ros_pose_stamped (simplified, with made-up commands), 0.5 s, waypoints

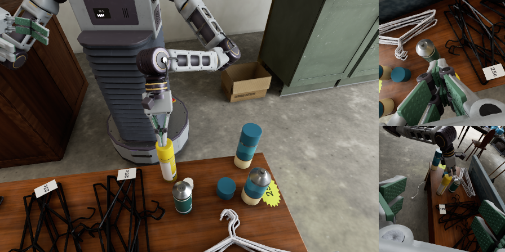R 489 -94 492, 15 83 -54, 99 -13 8, 112. L 624 265 258, 52 8 -85, 15 -99 0, 0. Camera 1003 382 730, -68 -6 -73, -6 100 -2
right_pose: {position: {x: 0.4886, y: -0.0943, z: 0.4917}, orientation: {x: -0.645, y: -0.596, z: -0.383, w: 0.287}}
right_gripper: {position: 0.1119}
left_pose: {position: {x: 0.6244, y: 0.2652, z: 0.2576}, orientation: {x: -0.959, y: -0.074, z: -0.273, w: 0.020}}
left_gripper: {position: 0.0000}

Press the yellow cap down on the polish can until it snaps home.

right_pose: {position: {x: 0.4889, y: -0.0936, z: 0.4920}, orientation: {x: -0.645, y: -0.596, z: -0.383, w: 0.287}}
left_pose: {position: {x: 0.6225, y: 0.2646, z: 0.2299}, orientation: {x: -0.958, y: -0.076, z: -0.276, w: 0.019}}
left_gripper: {position: 0.0004}
